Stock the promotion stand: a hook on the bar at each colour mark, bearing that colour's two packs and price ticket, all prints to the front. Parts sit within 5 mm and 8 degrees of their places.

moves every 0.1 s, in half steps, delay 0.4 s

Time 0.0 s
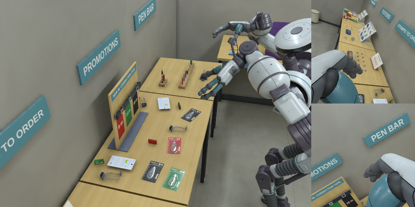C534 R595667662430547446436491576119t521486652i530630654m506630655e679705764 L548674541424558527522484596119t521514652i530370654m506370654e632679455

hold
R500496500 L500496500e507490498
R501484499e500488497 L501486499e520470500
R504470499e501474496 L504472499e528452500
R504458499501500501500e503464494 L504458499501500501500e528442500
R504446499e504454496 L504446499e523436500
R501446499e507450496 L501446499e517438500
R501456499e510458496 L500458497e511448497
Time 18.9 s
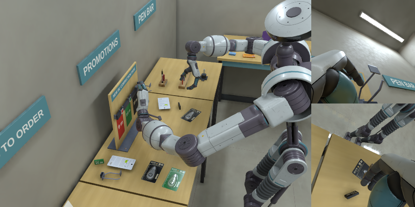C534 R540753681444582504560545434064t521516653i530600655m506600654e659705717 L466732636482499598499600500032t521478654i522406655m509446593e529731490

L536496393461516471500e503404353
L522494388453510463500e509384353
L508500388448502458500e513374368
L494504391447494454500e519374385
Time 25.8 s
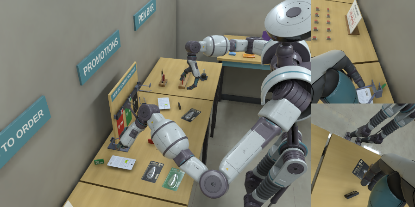C534 R540753681443582504560545434064t521516653i530600655m506600654e659705717 L441749537450567554533457584024t521473653i523413655m509445579e550744452

L550456601546510481500e503532566
L544462604546508472500e497530581
L539466610546508464500e493526596
L527472613545508460500e493522605
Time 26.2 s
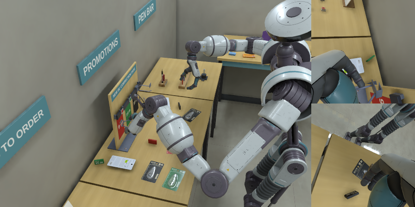C534 R540753681444582504560545434064t521516653i530600655m506600654e659705717 L453737556458549577536431563024t521473653i523413655m509445579e552751460

L515480614543508461500e496518608
L495492603538506470500
L475506587532506478500t502493499m500499500
L466510559522504488500
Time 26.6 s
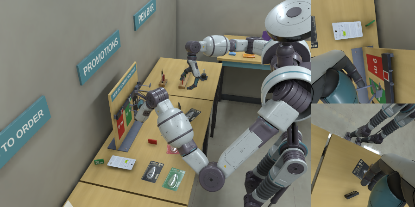C534 R541753681444582504560545434064t521516653i530600655m506600654e659705717 L463727579471527592523409535024t521473653i523413655m509445579e552757476

L468510533
L478508512503498500500
hold
Lt500495499i500506499
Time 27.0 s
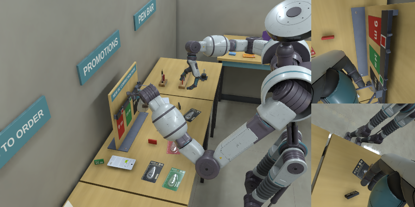C534 R541753681444582504560545434064t521516653i530600655m506600654e659705717 L463724601480507598501400507024t522473653i523413655m509445579e552760497

Lt500497499i500504499m500501502
Lt500497500m500501504
L497504500m500501504
L492508500499502501500t500495500m500500503
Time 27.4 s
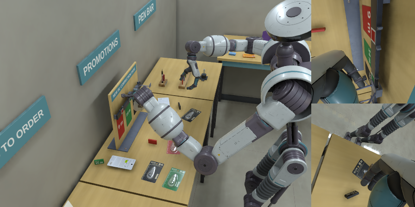C534 R540753681444582504560545434064t521516653i530600655m506600654e659705717 L459725606481502598499400502024t523473653i523413655m509444579e551759501

L490510502t501494499i501505499
L493510502t501494499i501506499m500499500
L499512501i500505499m500500499
L500514500t500494499i500506499
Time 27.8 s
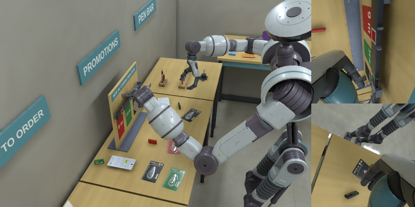C534 R540753681444582504560545434064t521516653i530600655m506600654e659705717 L459726605480502598499400502025t522474653i522413654m509445582e551759501

L501516499501500501500i501507499m500500498
L501520499t500493499i501508499m500500498
L500518500m500499497
L500514500t500495499i501506499
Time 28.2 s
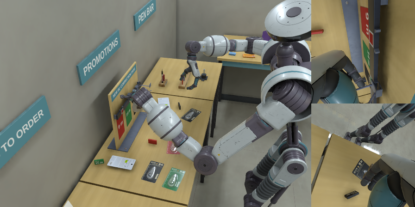C534 R540753681444582504560545434064t521516653i530600655m506600654e659705717 L457728606481503598500400503024t523474653i522413654m509445583e551759501

L500508500t500497499i501504499m500500501
Lm500501503
Lm500501504
Lt500495500
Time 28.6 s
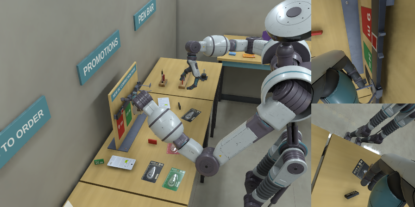C534 R540753681444582504560545434064t521516653i530600655m506600654e659705717 L457732606482502598501400502024t523474653i522413655m509445581e553761501

Lt500494500i500505500
Rt500498501i500502501m500498500
Rt500491502i498511502m500482491 Lt500495499i500506499m500500499
Rt500481501i495520501m501464473
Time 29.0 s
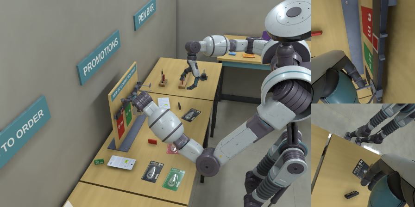C534 R540753681444582504560545434064t521516653i530600655m506600654e659705717 L457733606481502598501400502024t522474653i523413654m509445583e553761501

Rt500476498i493519498m502461452
Rt500481497i494516496m502475452
Rm501491474
Rm501497491
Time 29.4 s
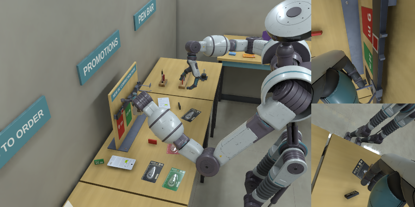C534 R540753681444582504560545434067t521512654i529605656m506594652e659705717 L457733606481502598501400502024t522474654i522413655m509445584e553761501

Rm500500495
hold
Lt500496500i501503500
Lt500498500i500502500
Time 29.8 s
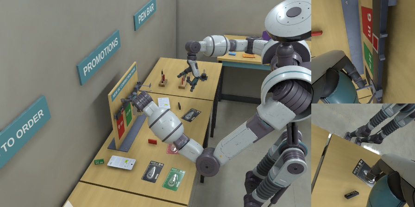C534 R540753681444582504560545434083t521487652i522626654m508554598e659705717 L457733606481502598501400502024t522474653i522414655m509445583e553761501

Lt500500499i500501500
Lt500501500i500500499
Lt500501500
Lt500501500i500499500
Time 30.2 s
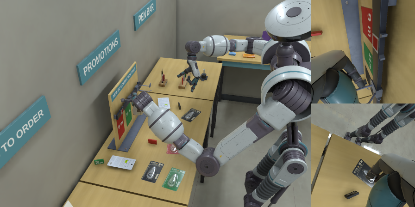C534 R540753681444582504560545434085t521486652i521628653m508554593e659705717 L457733606481502598501400502024t522474653i522413655m509445583e553761501

Lt500502500i500498500
Lt500505500i499494500m500500501
Lt500503500m500500505
Lt499501500m500500507
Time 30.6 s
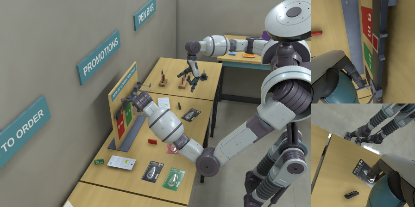C534 R540753681444582504560545434085t521486652i521628653m508554593e659705717 L457733606481502598501400502026t522476653i522412654m509445583e553761501

Lm500500507
hold
Lm500500503
hold
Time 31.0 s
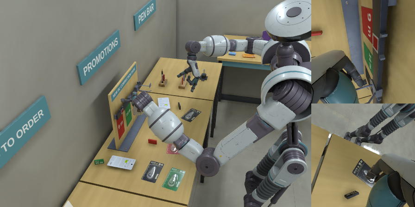C534 R540753681444582504560545434085t521486652i521628653m508554593e659705717 L457733606481502598501400502032t522479653i522407654m509445585e553761501

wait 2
R501478499482506510500t500506502i500498501 L505500480t500501500i500498500
R503454497459514522500t500509501i500495501 L512498459t500505500i500495500
R507438496448520528500t500512501i500492501 L529494439497502503500i500495500
R507436493445524528500t500511500i500491501 L545492427494504506500t500504500i500496500
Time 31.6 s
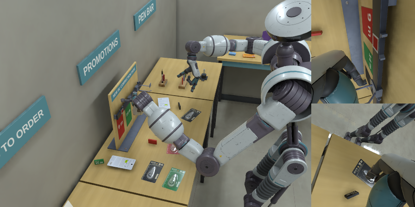C534 R540753681444582504560545434085t521486652i521628653m508554593e659705717 L457733606481502598501400502033t521479653i521406654m509446593e553761501

R500434492444530526500t500510500i500491500 L557488416486508514500
R491436492445534525500t500510500i500490500 L561482408481514523500
R481442490448540522500t500505500i500490500 L561472403472520532500
R474452492449544518500t500504500i500495500 L556468399467524537500
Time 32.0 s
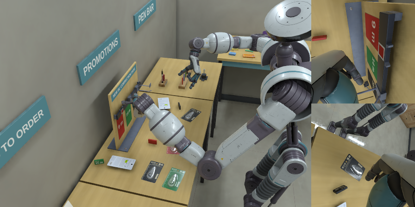C534 R540746679434575491549534420072t521496653i522622654m508554593e669699718 L460732598482503598501400503038t521482653i521402654m509446593e555763495

R466462492451546514500t500504500i500495500 L549464397463526542500e498454378
R459474494454548511500i500496500 L541464397461528543500
R448486497453550508500t500504500 L534468402460530545500
R442498500453550505500t500508500i500491500m500500498 L528474405458530546500
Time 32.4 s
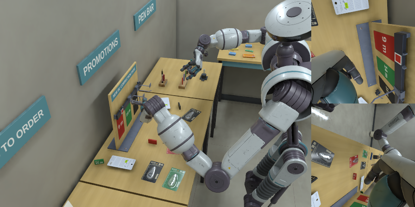C534 R538732677420557484523505403054t521508653i522609655m508554593e684687719 L473729579488514598518403516041t521484653i521400654m509446593e560763476

R438508501458550501500t500500499i500499500m501500500 L522484410460528547500
R436512500463546498500t500499500 L518492418461528546500
R449510498474536495500m500500501 L513500432467524537500
R463508498486524495500 L508506446474518530500
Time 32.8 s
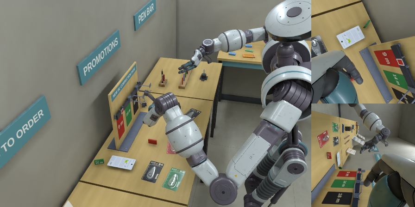C534 R530725675413548496490472404048t521511653i522604655m508554593e687684719 L482723557497539592551421535041t521484653i521400654m509446593e560753451

R472506500491518494500 L506510456478516526500
R475508500493514493500 L508514460479516524500
R477506500494512492500 L505514463479514524500
R479506502496512493500 L504518465479514524500
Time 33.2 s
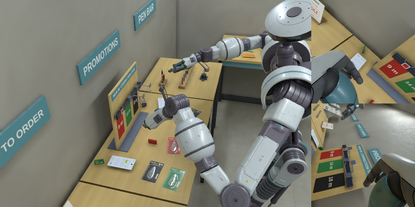C534 R518727676415551510461450423046t521513653i522603655m509554593e682696718 L486722539496563578579454540041t521484653i521400654m509446593e566742430

R479508502496512493500 L504520465481514523500
R477512500496510490500 L505524463482514524500
R472512503494508489500e462486505 L504528462479514527500
R469514503493508487500e460490504 L502534460476514527500
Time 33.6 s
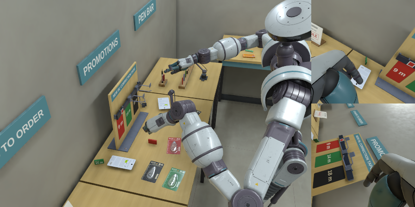C534 R512729677419556516450448431046t521513653i522603655m508554593e676692719 L487725530491574567590477537041t521484653i521400654m509446593e573736419

R465520505490508485500e455490504 L502540460475516529500e553452445
R455520506488512480500e443490501 L502548458472520534500e557438441
R448530508483516475500e431494500 L502558455470522537500e563450449
R432540507475522471500e411500494 L501562453465524542500e569474463
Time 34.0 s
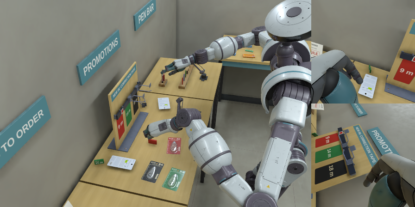C534 R507731677424562520442449436046t521513653i522603655m508554593e669689720 L488731522483581556596500529041t521484653i521400654m509446593e583731409

R417554511470532465500 L499568455464524543500e573498476
R407566513471536461500 L499560463471520536500e563512489
R403572514475536459500 L500544475481514526500e548516496
R408578514480532461500 L500524486489508514500e527512498
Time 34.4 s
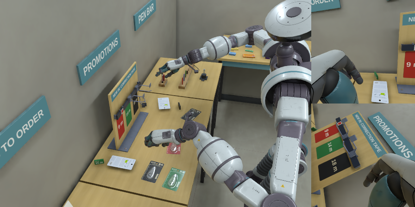C534 R499737679435574519430452447046t521513653i522603655m508554593e657688721 L487741512469586542595528513041t521484653i521400654m509446593e595720398

R417580514481526462500
R429582513484518465500
R438572512485512469500
R452576509488506475500
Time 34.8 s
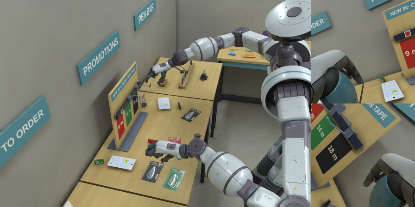C534 R481751682462591514409466474046t521513653i522603655m508554593e632689717 L487753504452583528585552491041t521484653i521400654m509446593e607720395

R463580506490504482500 L500502500
R476570505494502492500e457528464
R487552504497502497500
R494526503
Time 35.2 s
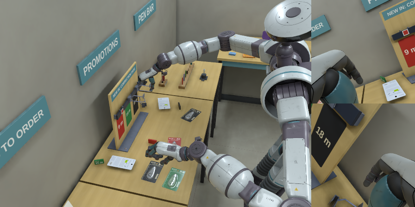C534 R467767684489599505401489490046t521513653i522603655m508554593e608692707 L486753503451583527584554489041t521484653i521400654m509446593e608721394

R501514501
R501502501501500501500
hold
R500502500
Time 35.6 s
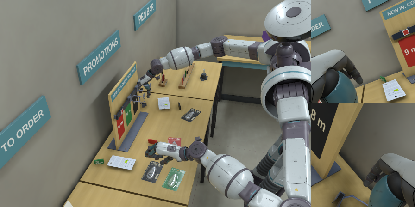C534 R461781685498600500400498492046t521513653i522603655m508554593e597697699 L486753503451582528584554489041t521484653i521400654m509446593e608721395

hold
hold
R499500501
hold
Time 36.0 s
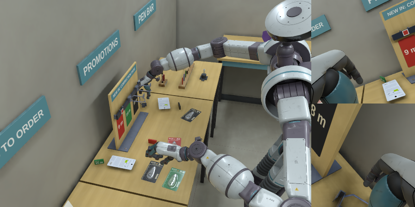C534 R461783685498600500400498492046t521513653i522603655m508554593e597699699 L487754503451582528584554489041t521484653i521400654m509446593e608721395

hold
R503512494t500502500i500499500
R504524490t500505500i500496500
R505530489t500505500i500495500
R503526489t500505500i500495500
R501522493t500504500i500495500
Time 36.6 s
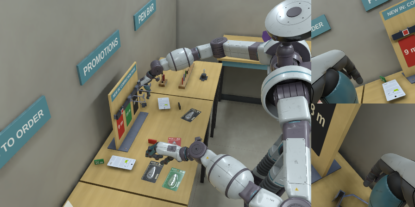C534 R461783685498600500400498492046t521513653i522603655m508554593e597699699 L486754503451583528584554489041t521484653i521400654m509446593e608721395

R501518496t500504500i500495500
R501510499t500503500i500495500
Rt500504500i500495500
R500502500t500504500i500495500
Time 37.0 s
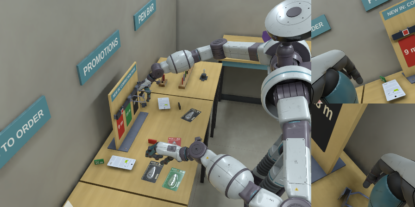C534 R462788683498600500400498492038t522518653i522598655m508554593e597701698 L486754503451583528584554489041t521484653i521400654m509446593e608721395

Rt500504500i501495500
Rt500504500i501495500
Rt500505500i500495500
Rt500501500i500499500
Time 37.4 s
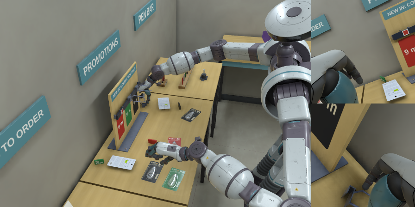C534 R462791683498600500400498492031t521522653i522592655m508554593e597703697 L486754503451583528584554489041t521484653i521400654m509446593e608721395

Rt500504499i500496499m500500499
Rt501507498i501493498m500499496
hold
R500496500t500508499i501493499m500500496
R504474496500502500500t500507499m500500496
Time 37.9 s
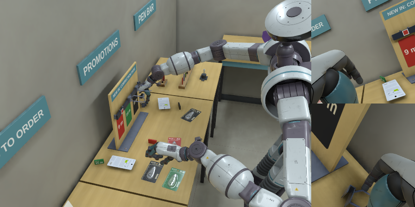C534 R462791683498600500400498492025t521526654i522588655m508554593e597703697 L486754503451583528584554489041t521484653i521400654m509446593e608721395

R510448493500506500500m500500496
R527434484500512500500m500500496e529458531
R545436471500520500500
R564442456500526500500m500500496
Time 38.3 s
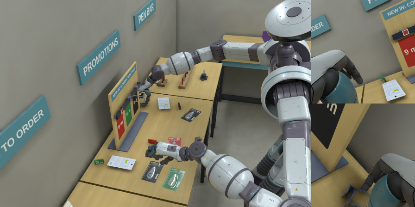C534 R462791683498600500400498492023t522527653i523587654m508554589e597703697 L486754503451583528584554489041t521484653i521400654m509446593e608721395

R577450446500528500500
R588460438500532500500m500500497
R592468428499536499500m500501498e543494522
R595478419500540497500e526500514
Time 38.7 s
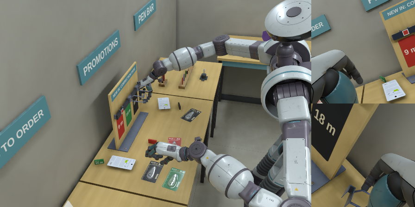C534 R467779679497600500400497501023t521527653i523587655m509554584e603695703 L486754503451582528584554489041t521484653i521400654m509446593e608721395

R589482414500544497500m500502498e504510501
R578498405500552497500e474524483
R555508403500560497500e441534463
R524534406500566497500e408552437
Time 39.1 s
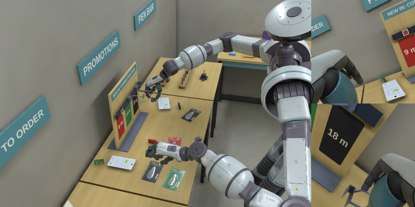C534 R485770666497600501403496524023t521527653i523587655m509554580e614693710 L487754503451582528584554489041t521484653i521400654m509446593e609721395

R491554417501566496500e391564417
R473572435501556496500e401566413
R468576458503544497500e425560422
R480564478501526499500e457544447
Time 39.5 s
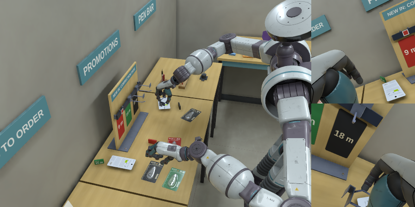C534 R501768648497600501419497558024t521527653i523587655m509556578e611697707 L487753503451582528584554489041t521484653i521400654m509446593e608721395

R491544489501510499500e481526471
R497522497e494510489
hold
R501504499500500500500
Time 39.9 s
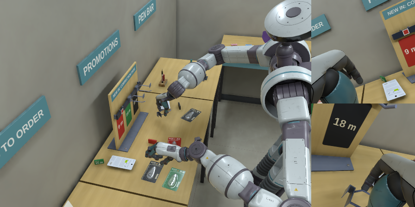C534 R497781634498600502449498586024t521527653i523587655m509556578e593710691 L486754503451583528584553489041t521484653i521400654m509446593e608721395

hold
hold
R503508503499500501500
R504516504497502503500
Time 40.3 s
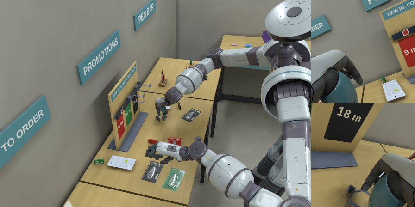C534 R496787633499600502453497588024t521527653i523587655m509556578e590714688 L487754503451583528584554489041t521484653i521400654m509446593e608721395

R504520504
R503516503
R501510501
R500506500
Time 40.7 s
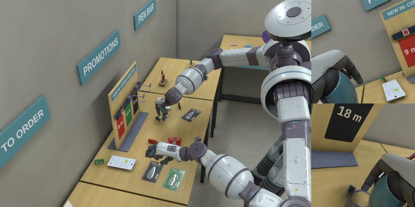C534 R496788633498600502453498588024t521527653i523587655m509556578e591714688 L486754503451583528584554489041t521484653i521400654m509446593e608721395

hold
hold
hold
R500502500
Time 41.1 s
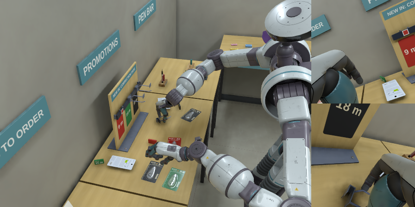C534 R497791634498600501454498589024t521527653i523587655m509556578e592716688 L486754503451583528584554489041t521484653i521400654m509446593e608721395

hold
R501504499
hold
L500500500
hold
hold
R500500500
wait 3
Rt501504500i501495499
Rt500501500i500499500
Rt500499500i500501500
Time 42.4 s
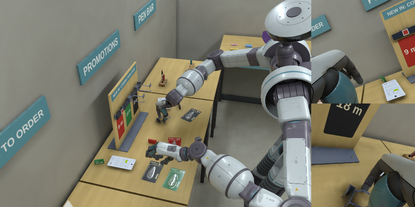C534 R497791633498600501454498589024t521527653i523587655m509556578e592716688 L486754503451583528584554489041t521484653i521400654m509446593e608721395

hold
Rt500499500i500501500
Rt500499500i500501500
Rt500495500i499504500
Rt500490500i499509500m500499506
Rt500488500i499509500m500497509
Rt500490500m500498509
Rt501493500m500500507
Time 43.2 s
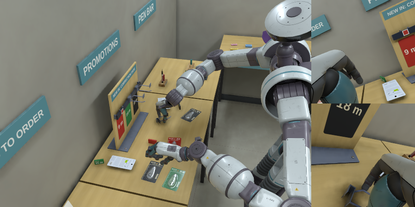C534 R497791633498600501454498589027t521526653i523589655m509556578e592716688 L486754503451583528584554489041t521484653i521400654m509446593e608721395

Rm500501506
Rt501500500
Rt500504500
hold
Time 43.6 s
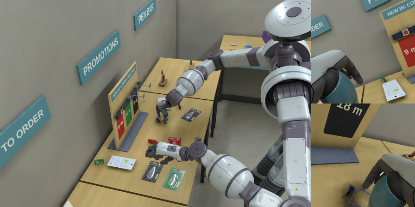C534 R497791633498600501454498589042t521514653i521598655m509554587e592716688 L486754503451583528584554489041t521484653i521400654m509446593e608721395

Rt499504500
hold
hold
Rt500502501
R500500500
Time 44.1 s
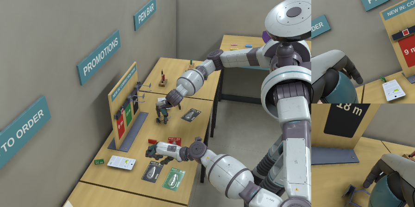C534 R497791633498600501454498589042t522514653i521599655m509555593e592716688 L486754503451583528584554489041t521484653i521400654m509446593e608721395

Rt500502500
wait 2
R500482500t500498500i500501500 L502494535493508499500e470502508
R503464503500498503500 L504488571484516496500t500503500i500497500e445522525
R509450511503490506500 L504488593480518498500e441564552
R520448522507480507500 L507494605479520496500t500503500e450604577
R536446538512466511500 L510498613482520496500e445610594
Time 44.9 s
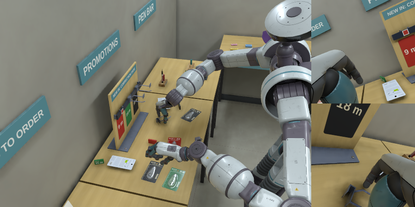C534 R497791633498600501454498589039t521517653i521599655m509555593e592716688 L487754504451583527584553488041t521484653i521400654m509446593e608721395

R552444553516454518500 L509496617482520496500e427582593
R566448567517446520500 L511502621482520496500e412556591
R572450575517444520500 L509502623482520496500
R574454579517446520500 L509506623482518496500
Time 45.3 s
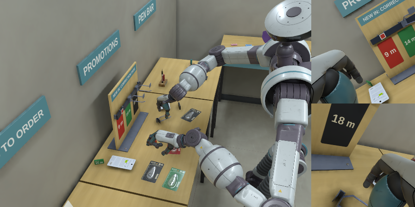C534 R500781636493600504445492583041t521516653i521600655m509555593e595711693 L488752524456587522582549470045t521487653i521397654m509446593e598734405

R573456577516448518500e672438563 L509506620483518497500
R573460574516450518500e676436548 L509508620483518497500
R572460575516450518500e680438532 L509512620482518496500
R571464574516450518500e673442517 L509514623482518496500
